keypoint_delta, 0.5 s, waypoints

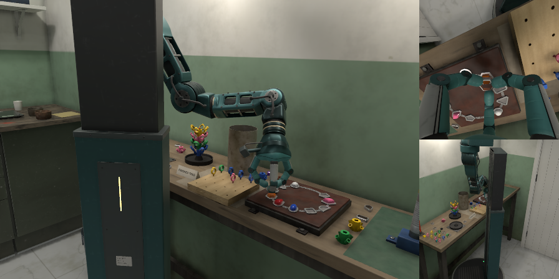R 176 357 782, 0 100 0, 9 0 100, 20, tips 0 -21 136, 12 7 136, -17 10 136. Base. Camera 1254, 1 27 96, 100 -3 0

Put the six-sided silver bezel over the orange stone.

R501501500502500513499500483t500503498i497499498m504500499 B500500500
